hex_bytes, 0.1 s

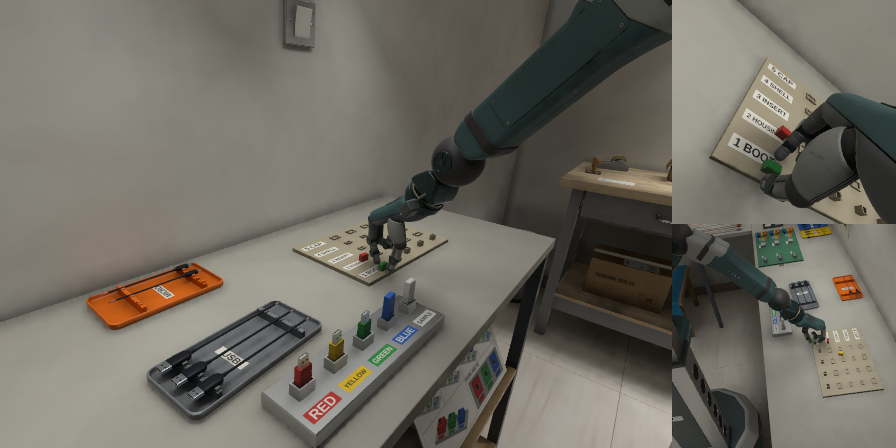R 104 303 634, 0 100 0, -60 0 80, 10, tips 15 29 124, 15 65 126, 7 44 74. Base. Camera 328, 2 35 94, 100 -5 0

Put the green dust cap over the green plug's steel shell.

800800800800800800F708008198068017D8800800800800800800800
